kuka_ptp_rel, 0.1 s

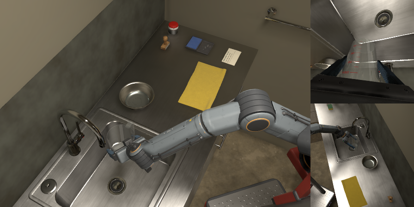R joints -75 48 84 -65 41 106, 389 715 974, 67 21 -71, -30 95 0, 115. Torso joints 686. Camera -323 758 2158, 59 -17 -79, -29 -96 -2

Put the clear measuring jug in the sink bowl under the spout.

PTP_REL {A1 -1.13, A2 2.21, A3 -2.22, A4 0.44, A5 1.07, A6 1.48}
GRIP(105.2)
